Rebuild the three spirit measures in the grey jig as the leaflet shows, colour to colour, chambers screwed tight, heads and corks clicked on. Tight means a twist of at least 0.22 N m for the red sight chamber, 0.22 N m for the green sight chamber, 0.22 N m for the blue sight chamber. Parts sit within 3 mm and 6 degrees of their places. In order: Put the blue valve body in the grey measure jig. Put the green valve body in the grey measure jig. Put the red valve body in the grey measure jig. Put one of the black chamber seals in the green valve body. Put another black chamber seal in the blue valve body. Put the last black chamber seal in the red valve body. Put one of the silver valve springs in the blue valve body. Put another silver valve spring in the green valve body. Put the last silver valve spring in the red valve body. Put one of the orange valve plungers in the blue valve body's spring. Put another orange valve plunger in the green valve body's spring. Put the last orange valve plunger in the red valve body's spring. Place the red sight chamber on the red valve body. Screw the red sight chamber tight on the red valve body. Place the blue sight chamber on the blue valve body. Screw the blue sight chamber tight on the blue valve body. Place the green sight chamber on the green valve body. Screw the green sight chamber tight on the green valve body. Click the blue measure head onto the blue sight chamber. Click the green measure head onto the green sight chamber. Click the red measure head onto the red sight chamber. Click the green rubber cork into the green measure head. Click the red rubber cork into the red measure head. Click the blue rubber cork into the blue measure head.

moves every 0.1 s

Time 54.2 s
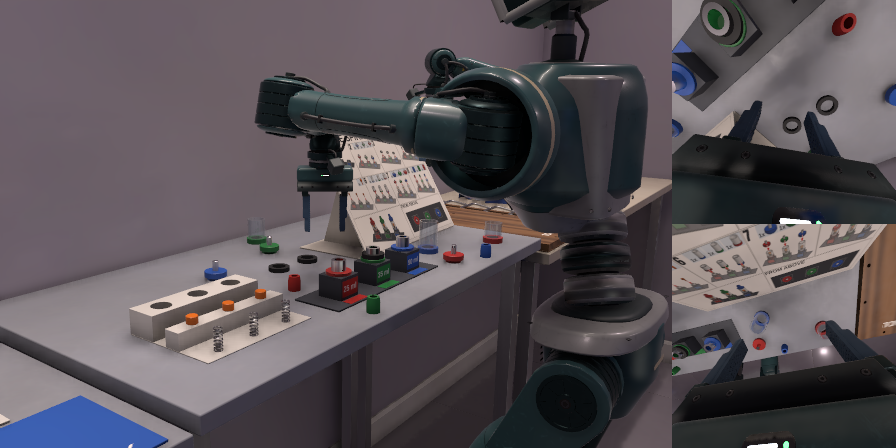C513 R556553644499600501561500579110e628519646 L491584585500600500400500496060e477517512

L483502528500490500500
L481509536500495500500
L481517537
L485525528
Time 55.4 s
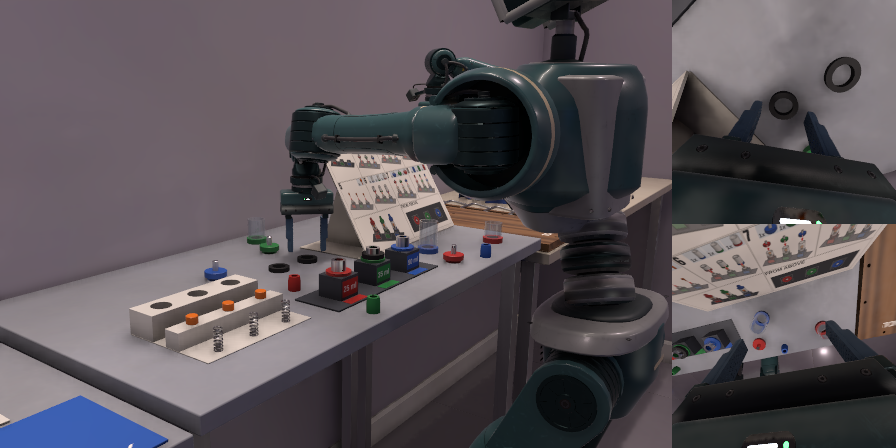C513 R556553644499600501561500579110e628519646 L481599603500600500401500486060e489529530

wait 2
L500507499
L500514500
L500515500
L501511500
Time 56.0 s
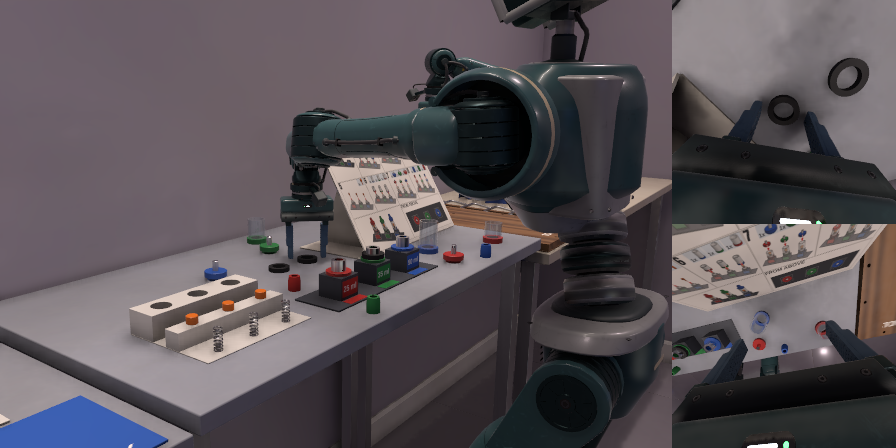C513 R556553644499600501561500579110e628519646 L481604603500600500401500486060e489532530

hold
L500502500
hold
L500500500500500500460
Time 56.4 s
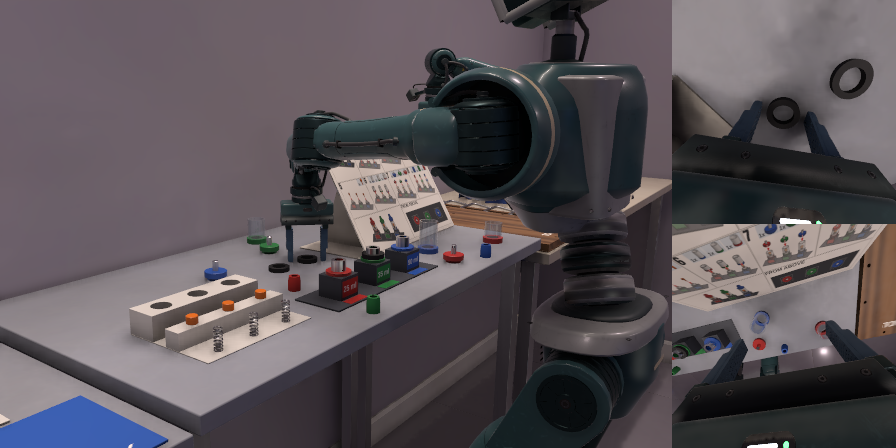C513 R556553644499600501561500579110e628519646 L481605603500600500401500486060e489533530

L501500500500500500460
L500500500500500500460
L500500500500500500460
L500500500500500500490
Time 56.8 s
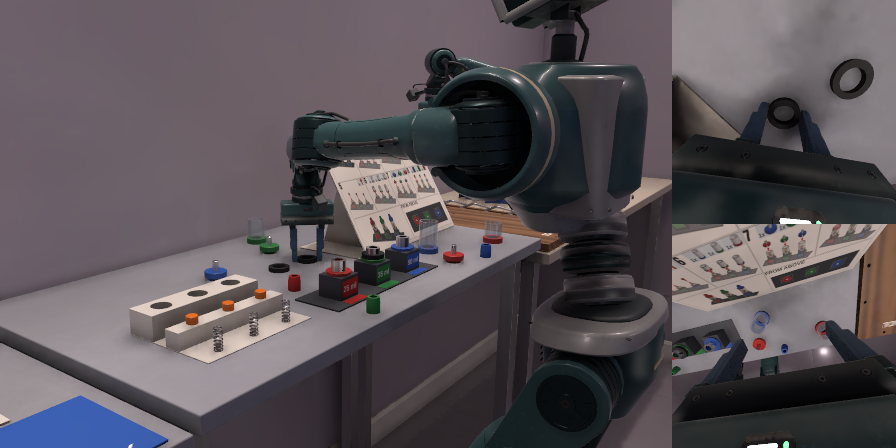C513 R556553644499600501561500579110e628519646 L481605603500600500401500486042e489532530

L500500500500500500490
L500500500500500500490
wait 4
L500494500
L500488499
L502482496
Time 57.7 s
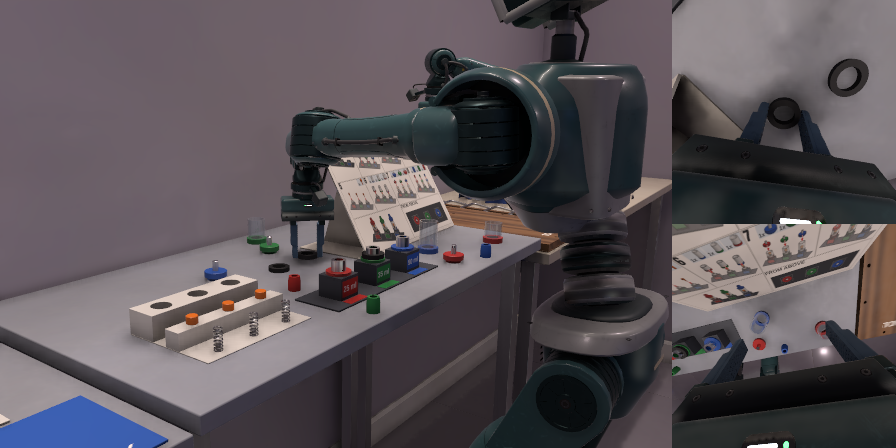C513 R556553644499600501561500579110e628519646 L481602602500600500401499486042e489531530

L505480489
L511478478
Re500500500 L517478468e478477470
L526478463
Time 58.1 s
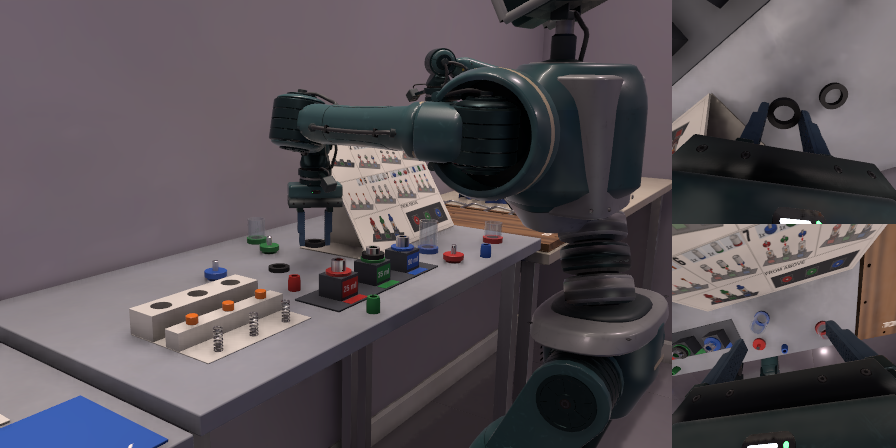C513 R556553644499600501561500579110e628519646 L486593592499600500401499486042e482524521

L533480464
L535483474499505500500
L535486486499511499500
L532490495499515499500
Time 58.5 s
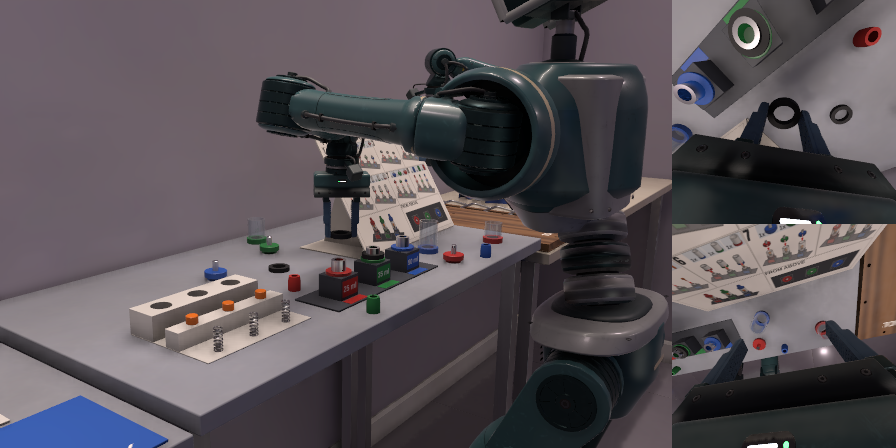C513 R556553644499600501561500579110e628519646 L499586584499600500400499493042e478517513

L529492498499517500500
L526493500500518500500
L526493502500518500500
L526494504500518499500
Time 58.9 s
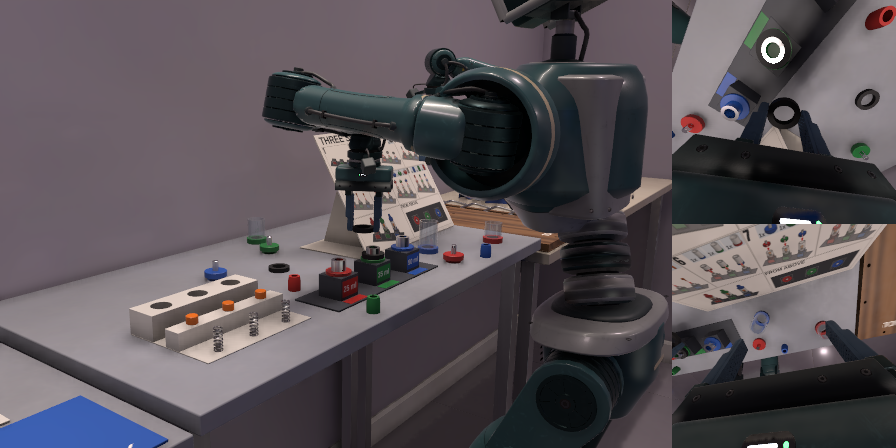C513 R556553644499600501561500579110e628519646 L511583584499600500402499519042e480515517

L526495505500518499500
L526496504500518500500
L526496504500518500500
L526497504500518500500
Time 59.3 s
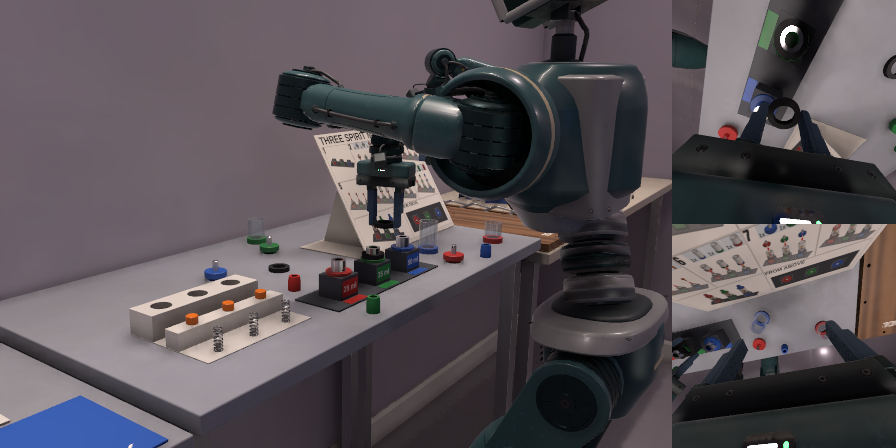C513 R556553644499600501561500579110e628519646 L523581586500600500411500546042e483515522

L525500504500516500500
L521504503500513500500
L515506503500508500500
L508506501
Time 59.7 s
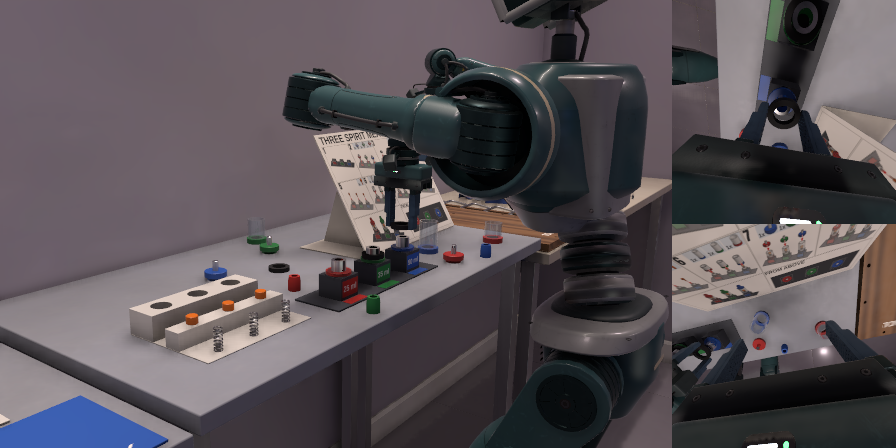C513 R556553644499600501561500579110e628519646 L531583587499600500420500560042e487516527

L503504501
L500502500
hold
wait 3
L500501500
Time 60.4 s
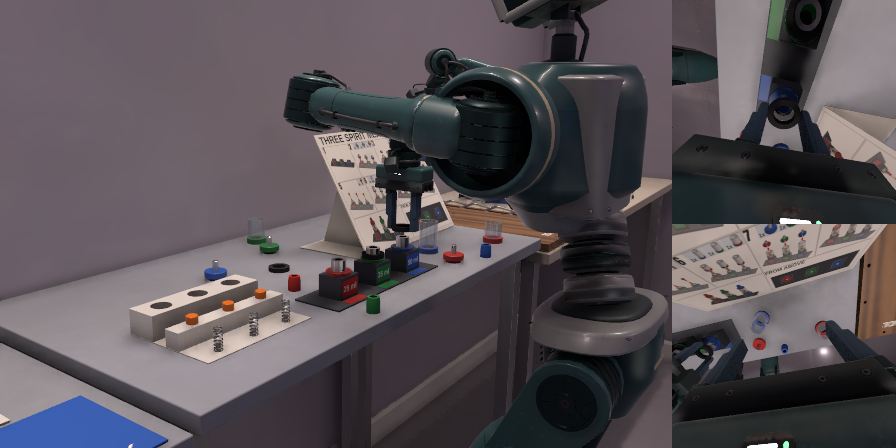C513 R556553644499600501561500579110e628519646 L531583587499600500420500560042e487516528

L500503500
L500506500
L501506500
L501506500
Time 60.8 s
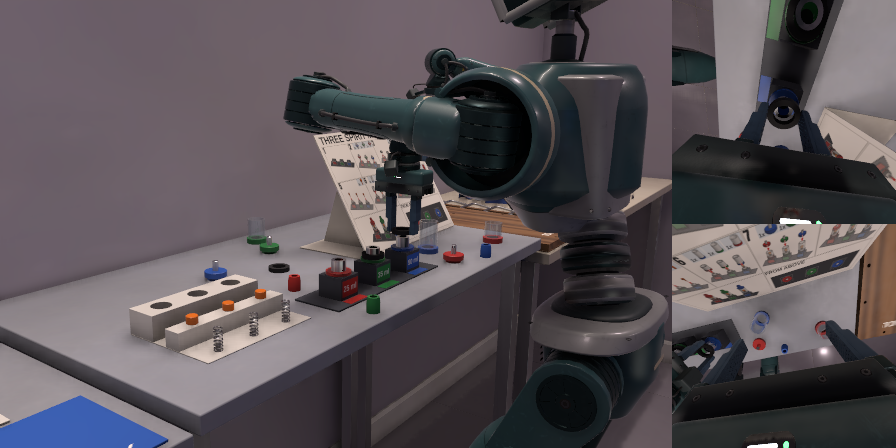C513 R556553644499600501561500579110e628519646 L531585587499600500420500560042e487517528

L500506500
L500506500
L500506500
L500506500
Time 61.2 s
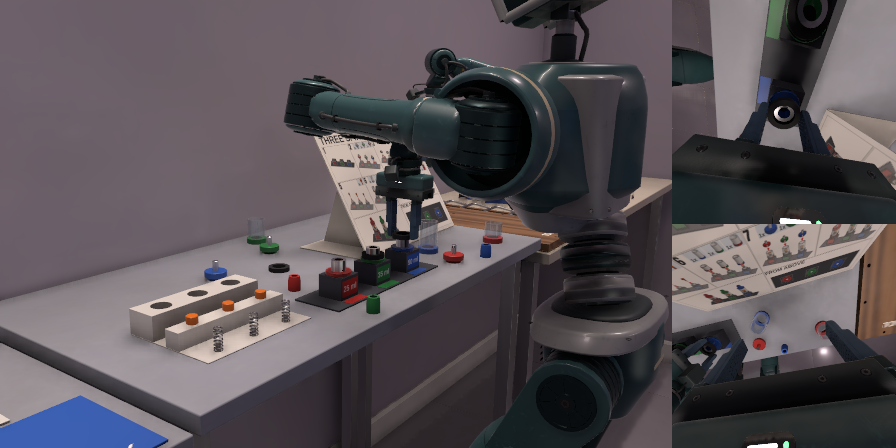C513 R556553644499600501561500579110e628519646 L531588587499600500420500560042e487518528

L500506500
L500506500
L500506500
L500505500
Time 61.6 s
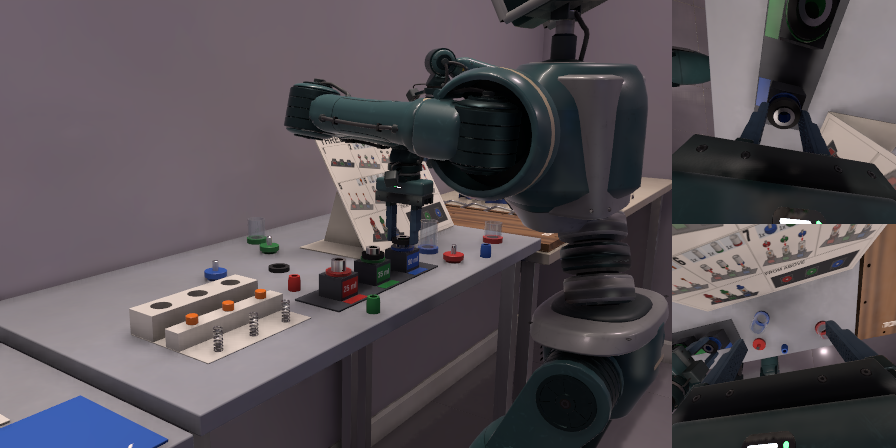C513 R556553644499600501561500579110e628519646 L531590587499600500420500560042e487520528

L500505500
L500504500
hold
hold
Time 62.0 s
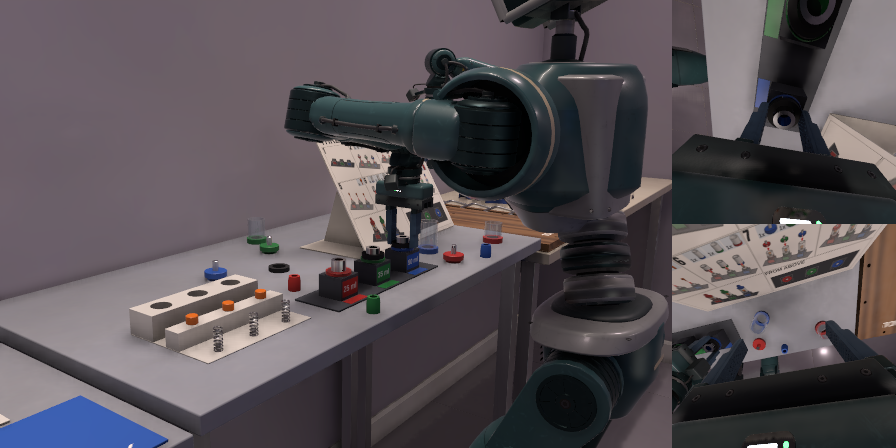C513 R556553644499600501561500579110e628519646 L531592587499600500420500560042e487521529

L500500500500500500514
hold
hold
hold
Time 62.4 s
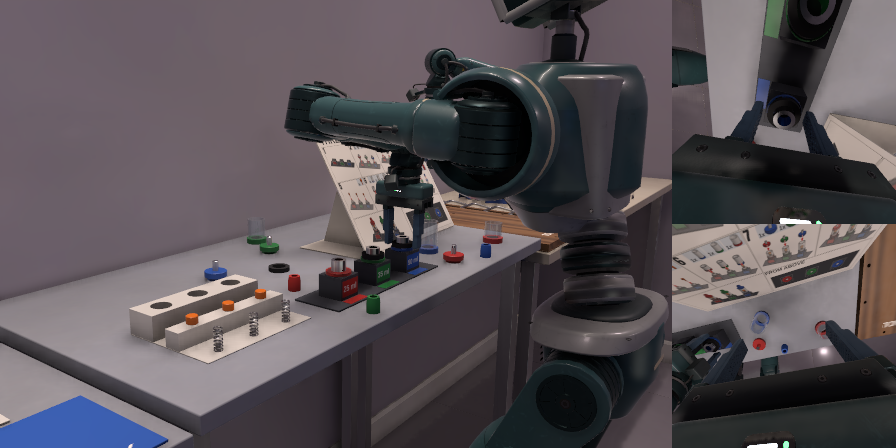C513 R556553644499600501561500579110e628519646 L531592587499600500420500560056e487521529

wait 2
L500493500
L499486500500501500504
L492482499500504500500
L484484497500507500500
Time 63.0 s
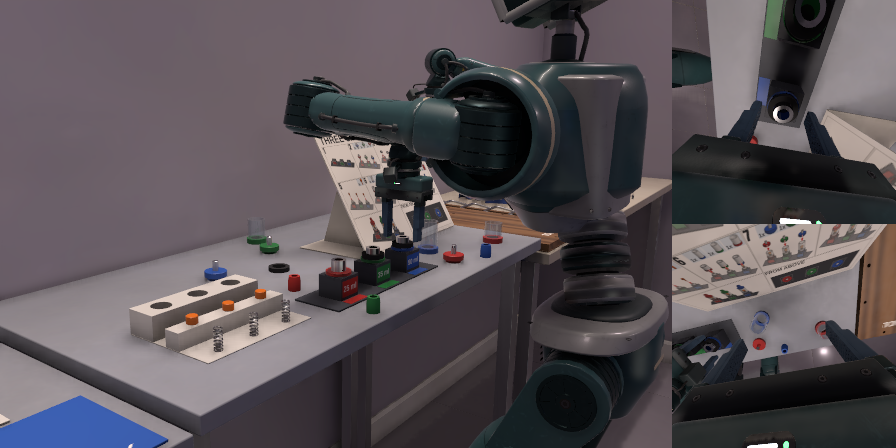C513 R557553644499600501561500579110e628519646 L530587587499600500421500562060e487518527

L472488496500511500500
L462492494500515500500
L456496493500517500500
L453498493500518500500
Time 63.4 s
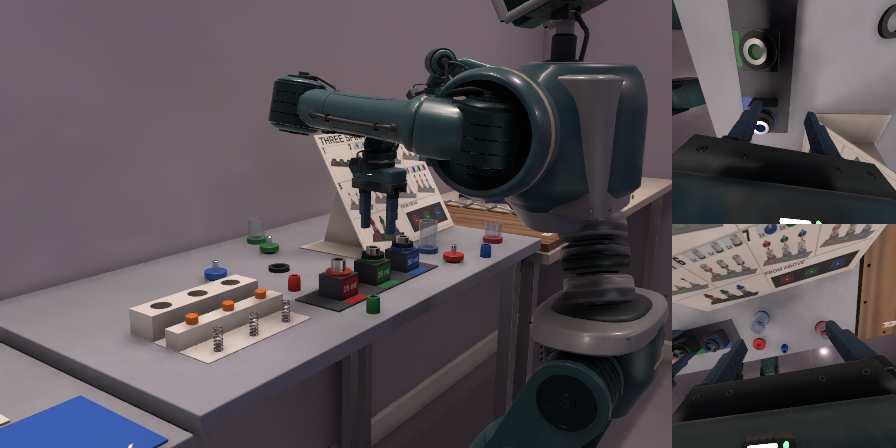C513 R556553644499600501561500579110e628519646 L515583584499600500435499576060e481517519

L453500494500518500500
L452501495500517500500
L451501497500515500500
L450501499500512500500
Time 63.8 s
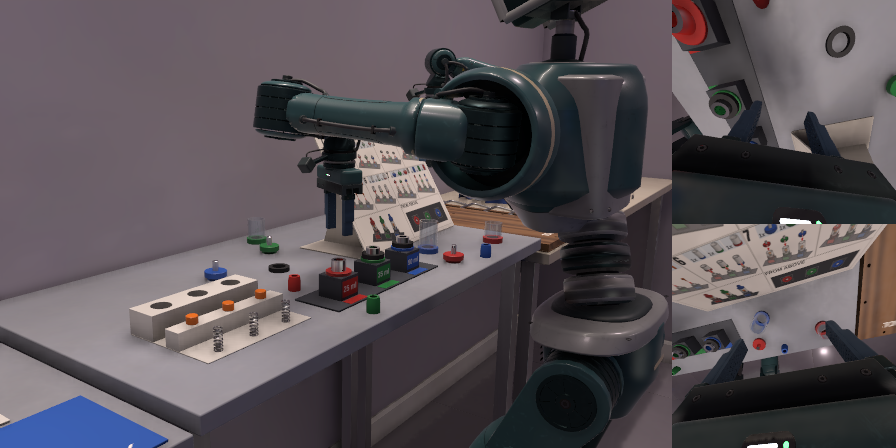C513 R556553644499600501561500579110e629519646 L495584582500600500455500589060e476519510

L448501503500507500500e498500496
L446504506
L453512508500501501500
L462521507
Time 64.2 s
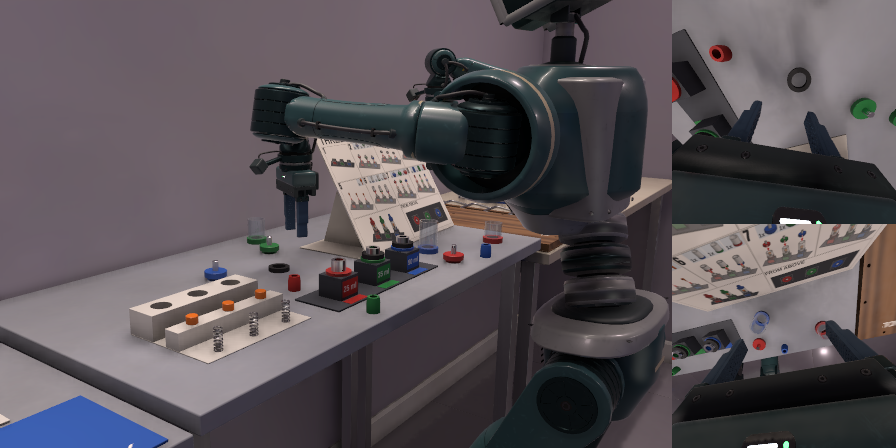C513 R556553644499600501561500579110e628520646 L474586584500600500461500592060e476520510

L476527506
L487528504
L495524501
L498517500
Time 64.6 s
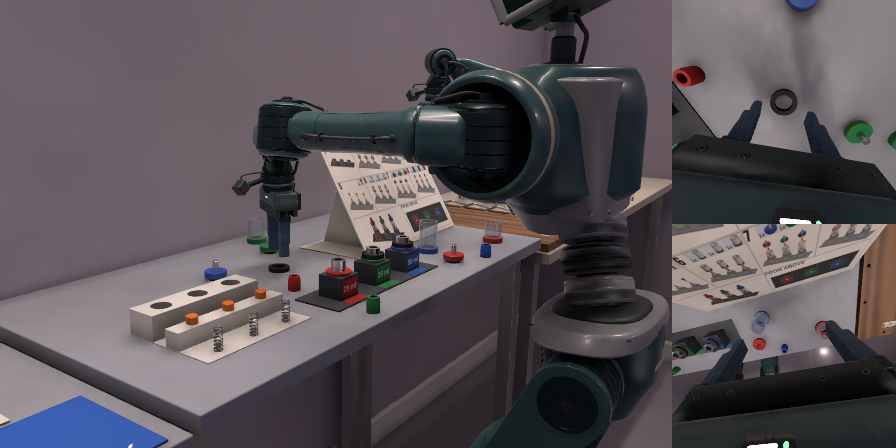C513 R556553644499600501561500579110e628520646 L467597585500600500461500592060e477527513

L500510500
L500505501
hold
hold
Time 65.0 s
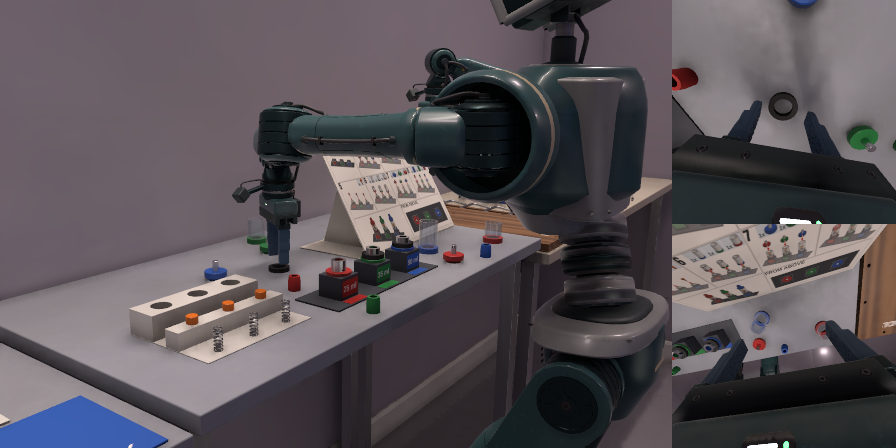C513 R556553644499600501561500579110e628520646 L467599586499600500461500592060e477528513

hold
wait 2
L500507500
L501513499
L501515499
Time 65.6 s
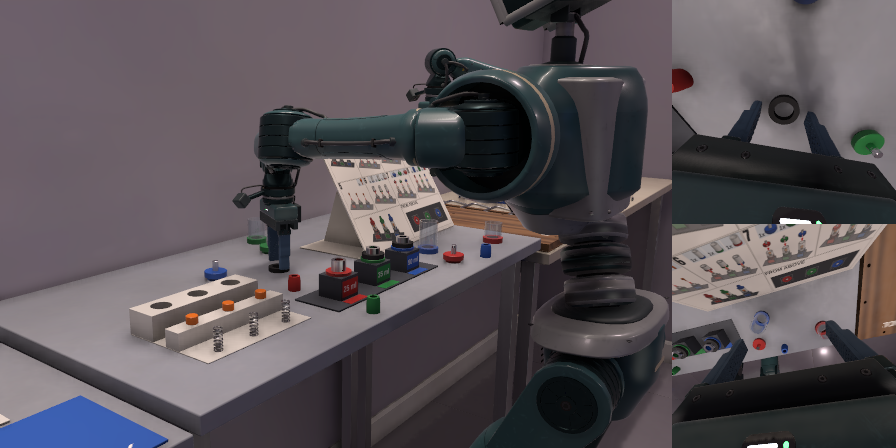C513 R556553644499600501561500579110e628520646 L467603585499600500461500592060e477530513

L500511500
hold
L500502500
hold
L500500500500500500460
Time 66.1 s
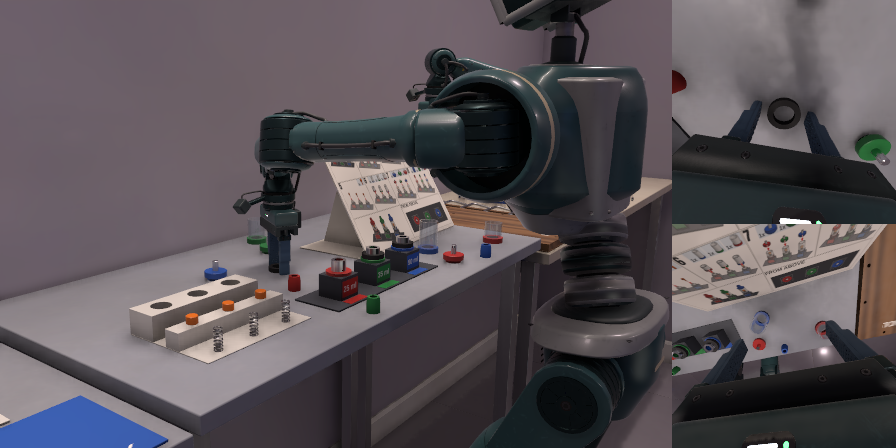C513 R556553644499600501561500579110e628520646 L467605585499600500461500592060e478531514

L500500500500500500460
L500500500500500500460
L500500500500500500460
L500500500500500500490
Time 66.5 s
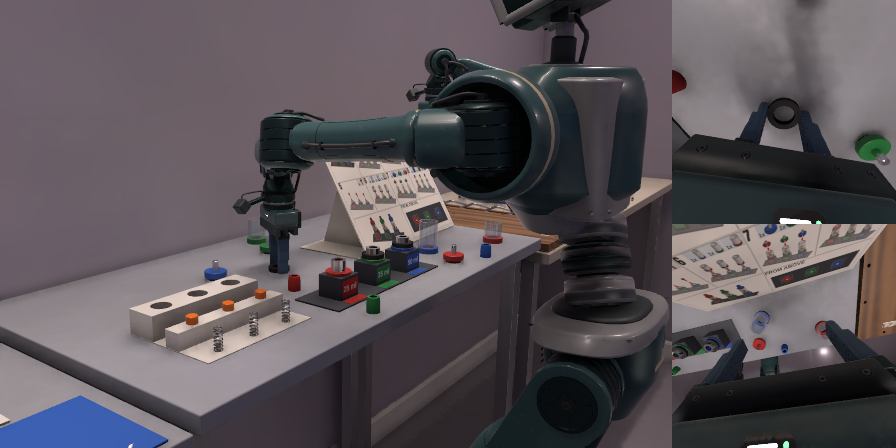C513 R556553644499600501561500579110e628520646 L467605585499600500461500592043e478531514

L500500500500500500490
L500500500500500500490
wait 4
L500494500
L501488499
L504483495500501500500
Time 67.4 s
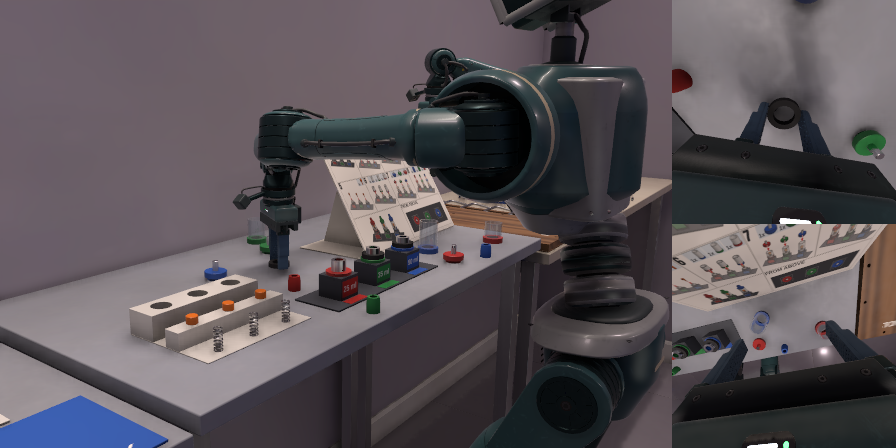C513 R556553644499600501561500579110e628520646 L467602585499600500462500592043e477530513

L508482489500504500500
L514480480500508500500
L521479471500512499500
L526478463500514499500
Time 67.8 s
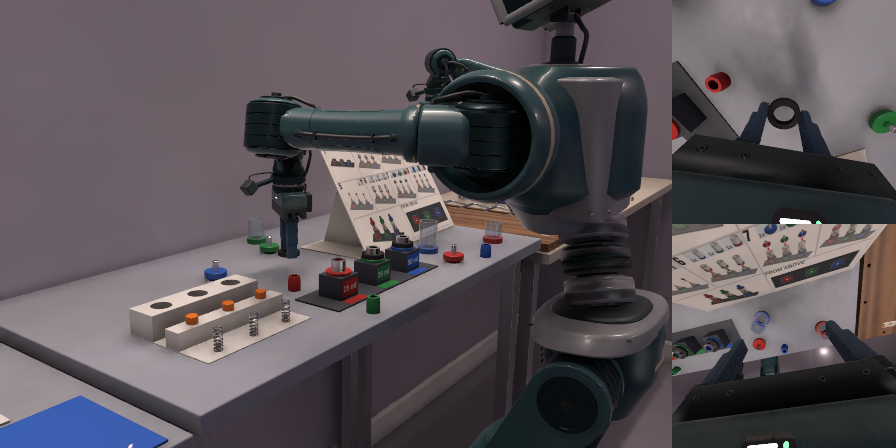C513 R556553644499600501561500579110e628520646 L474593576499600501474499597043e473524504

L529479459499516499500
L530481458499516500500
L530482458499516500500
L529484460499515499500e497486468
